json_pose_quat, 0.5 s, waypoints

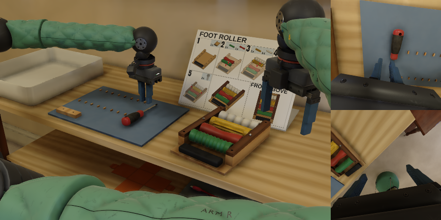R 603 -497 249, 1 0 -100, -48 -88 -1, 110. L 795 26 88, 1 0 -100, 11 99 0, 21. Base. Camera -125 -674 611, 75 50 -44, 56 -83 0
{"right": {"position": [0.603, -0.497, 0.249], "rotation": [0.002, -0.969, 0.245, -0.003], "gripper": 0.110}, "left": {"position": [0.795, 0.026, 0.088], "rotation": [0.003, 0.054, 0.999, 0.000], "gripper": 0.021}, "base": [0.000, 0.000, 0.000]}

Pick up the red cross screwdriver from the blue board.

{"left": {"position": [0.790, 0.053, 0.086], "rotation": [0.002, -0.005, 1.000, 0.001]}}
